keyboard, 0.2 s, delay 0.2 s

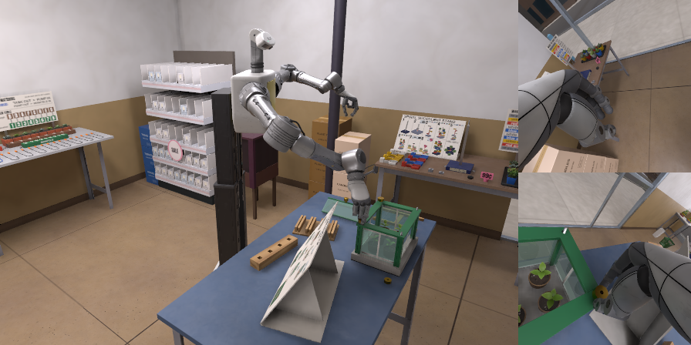R 377 666 1170, 1 100 1, -2 1 -100, 8, tips 16 32 134, 18 67 135, 7 47 73, -10 43 65. L 542 466 2110, 0 100 0, -100 0 2, 18, tips 16 -34 134, 26 -68 135, 7 -68 135, -11 -44 71. Base. Camera 851, -1 37 93, 100 2 0

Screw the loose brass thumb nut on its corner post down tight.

R> w1 e10 x8 middle 0 1 -3 ring -1 1 -2
